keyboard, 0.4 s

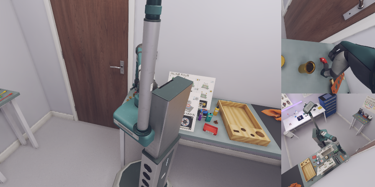R 7 845 1308, 21 96 16, -38 -7 92, 17, tips 17 25 106, 17 69 107, 6 43 74. Base. Camera 859, 3 55 83, 100 -6 0

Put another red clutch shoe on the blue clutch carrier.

> a1 f14
